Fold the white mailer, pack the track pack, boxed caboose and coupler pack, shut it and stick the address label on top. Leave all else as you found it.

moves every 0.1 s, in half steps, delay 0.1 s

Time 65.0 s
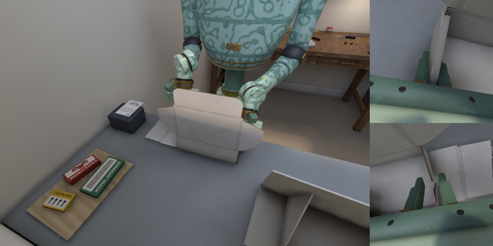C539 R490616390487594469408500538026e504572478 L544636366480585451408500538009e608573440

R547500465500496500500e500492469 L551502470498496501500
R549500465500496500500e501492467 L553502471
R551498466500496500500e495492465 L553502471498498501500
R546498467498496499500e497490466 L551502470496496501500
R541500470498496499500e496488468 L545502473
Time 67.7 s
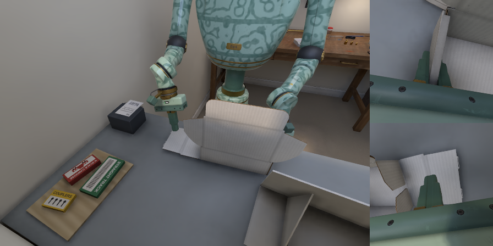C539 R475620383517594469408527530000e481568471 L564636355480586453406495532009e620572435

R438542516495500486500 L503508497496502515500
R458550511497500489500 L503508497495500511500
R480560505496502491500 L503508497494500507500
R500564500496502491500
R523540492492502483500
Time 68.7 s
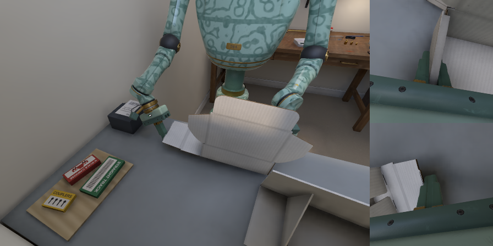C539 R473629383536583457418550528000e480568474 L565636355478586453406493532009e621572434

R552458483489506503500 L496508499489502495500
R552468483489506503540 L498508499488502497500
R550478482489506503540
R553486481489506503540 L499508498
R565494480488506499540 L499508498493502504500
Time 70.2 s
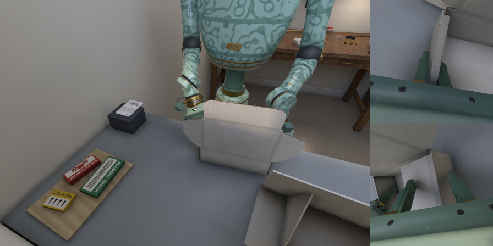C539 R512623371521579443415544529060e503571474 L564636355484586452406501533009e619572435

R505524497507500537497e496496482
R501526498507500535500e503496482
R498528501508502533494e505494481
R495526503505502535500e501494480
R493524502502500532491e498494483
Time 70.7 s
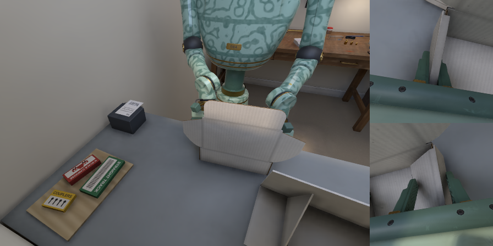C539 R512629371493585448406512532051e504569469 L564636355484586452406500533009e619572435

R491520502501500519500e495496488
R489516503500500506491
R484510504
R484504504502500501467
R489500503
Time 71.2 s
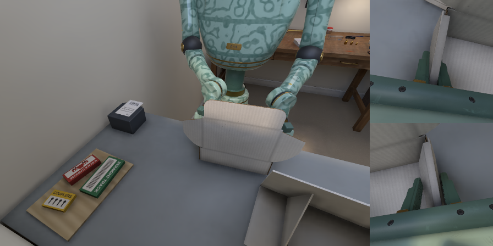C539 R509633372483584448405501532019e502569468 L564636355483586451406500533009e619572435

R493502502
hold
hold
hold
R500504500499498498508
R500508500
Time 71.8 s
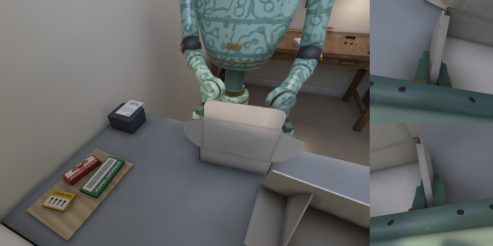C539 R508633372482584449405499532009e502569468 L564636355484586452406500533009e618572435

R500516500
R500522500
R500528500501498498508
R499530502
R499530502
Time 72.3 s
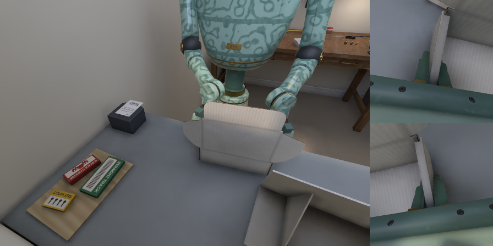C539 R508635372483584449405500532010e502569467 L564637355484586452405501532009e618572435

R499532502
hold
R498530499
hold
hold
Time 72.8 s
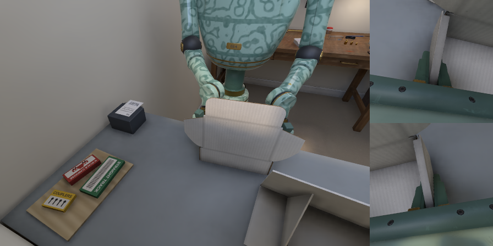C539 R508636372483586451405500532010e502568466 L564637355484586452405501532009e618572435

hold
R499502496500500500500 L499502496500500500500
hold
hold
hold
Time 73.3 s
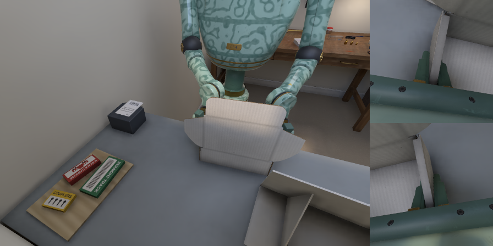C539 R508636372484586452405500532010e502568466 L564637355484587453405501532009e618572435

hold
R500500500500500500500 L500500500500500500500
hold
hold
hold
R500500500498500499516 L500500500500500500517
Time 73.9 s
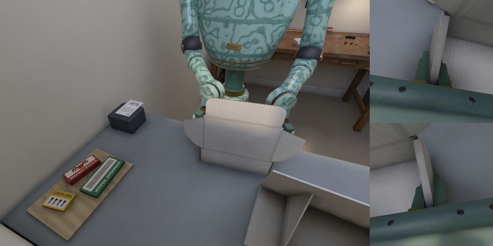C539 R508636372484586452405500532010e502568466 L565637355484587452405501532009e618572435

hold
hold
hold
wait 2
R502486509493500502507 L501474513500498500506
R503470521493498502500 L503446526502498501500
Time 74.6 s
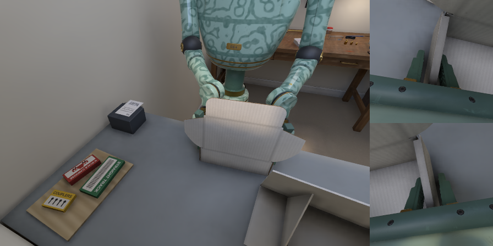C539 R508635372484586452405500532026e502569468 L565636355485587453405501532026e618573436

R504448532500500500500 L509426536504498501500
R503432536505502497500 L514418539508500502500
R491432541507506496500 L520416541513500506500
R500500500500500500540 L500500500500500500500
R507528481498496501540
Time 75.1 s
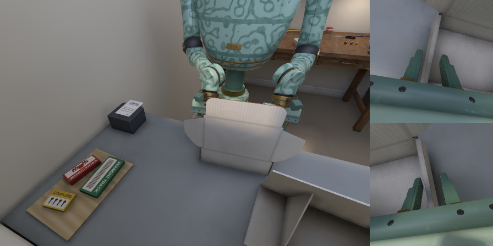C539 R509624379484586452405501532063e504571476 L567620363483589457405497531032e620573444

R502516486499498502526
hold
hold
hold
R501496498
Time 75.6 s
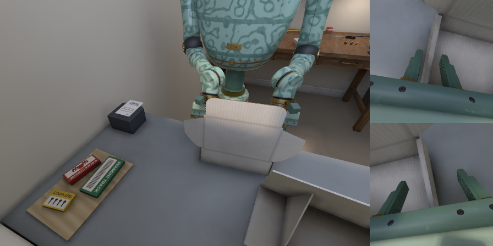C539 R509625378484586451405500531089e504571475 L567622362484588455405499531032e619573443

R502488492501502496500e486498490
R506472487502502492500e467494477
R509456484507502489500e452490462
R510446486511500489500e443482451
R508442494515498490500e435474447
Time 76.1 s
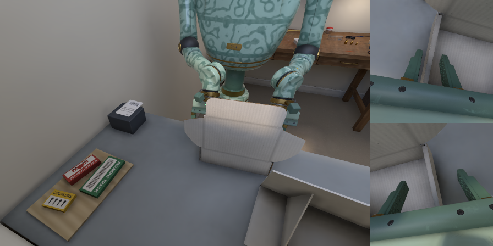C539 R511617374489589455406505533089e495569468 L566622362484588456405499531032e619573443

R503444503519496493500e434468447
R496450514521496499500e437466450
R491460518520496503500e447468459
R490472516515496504500e460474471
R494484509e477484484
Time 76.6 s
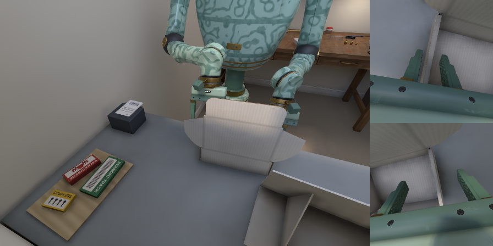C539 R510605377491594468405501531089e480561457 L566622361484588456405499531032e619573443

R497494503
hold
hold
L507470504504500501500
L516440509507500504500
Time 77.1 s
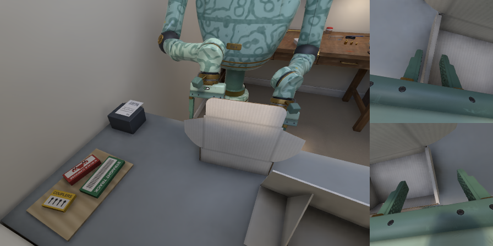C539 R509604377491595470405500531089e479560456 L567618362483589457405497531032e619573443

L524428511510500509500
L529428506510500515500
L535426499511502522500
L542422497512502526500
L545420495513502528500
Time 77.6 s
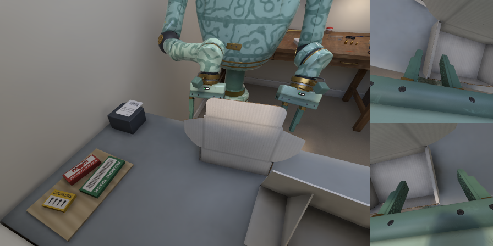C539 R509604377491595470405500531089e479560456 L575600363469589465407480530032e623572443

L543426495514502526500
L528452497510500517500
hold
hold
L500498500
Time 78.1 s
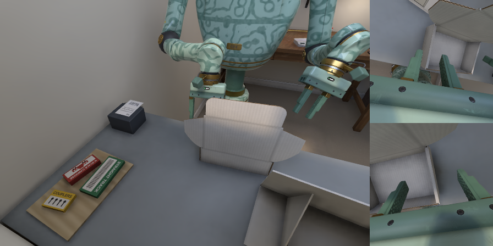C539 R509604377491595470405500531089e479560456 L581590362458586471410466528032e628571440

L500498500
B500499505
B499498513
B498497523
B498496533
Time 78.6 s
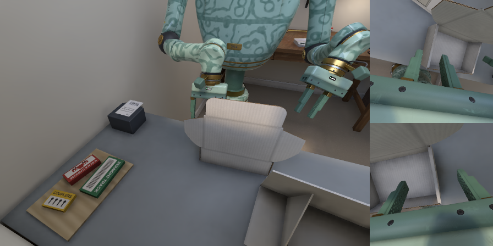C539 R513604376492595470403500526089e479560454 L586590364460586469409466524032e628571443

B497495542
B497494549
B496493557
B496492564
B496492570
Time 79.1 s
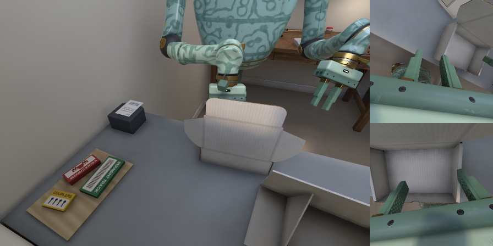C539 R532604372498595469400500505089e482560442 L606590375467586461406466505032e631571460

B495491575
B495490578
B495490580
B495490582
B495490582
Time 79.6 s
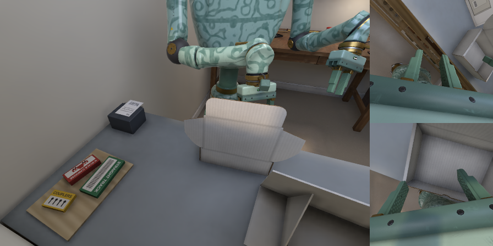C539 R560604373508595470403500476089e491560425 L629590398480586453409466477032e628571486

B495490581
B495490579
B495491574
B495491570
B496492565
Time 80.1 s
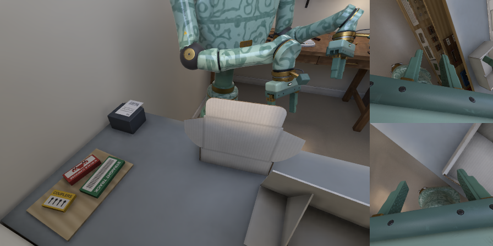C539 R582604380515595473412500452089e504560412 L643590422492586450418466454032e618571509

B496493558
B496494550
B497495542
B498496533
B498497524
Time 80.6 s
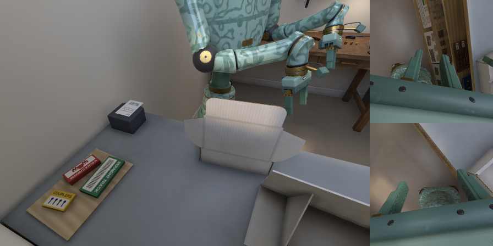C539 R596604389520595476422500437089e514560407 L649590441501586449427466441032e609571522

B499498514
hold
hold
B500500500
hold
